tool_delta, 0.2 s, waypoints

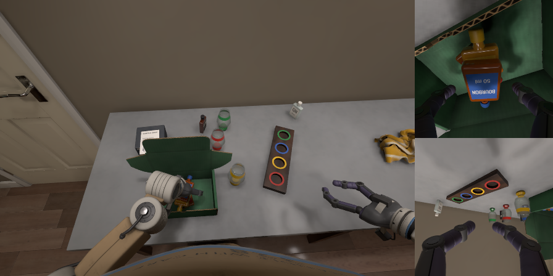R 361 536 210, -39 58 71, -88 0 -48, 26, tips 0 -22 146, 0 21 147. L -81 669 262, 12 93 35, -95 0 32, 90, tips 0 53 146, 0 -53 146. Base. Head -4 54. Camera 1587, 0 81 59, 100 0 0

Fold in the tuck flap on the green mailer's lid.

R482522512499498487500t500500500i500500499 L506498498498499497501t500500500i500499500 B500500500
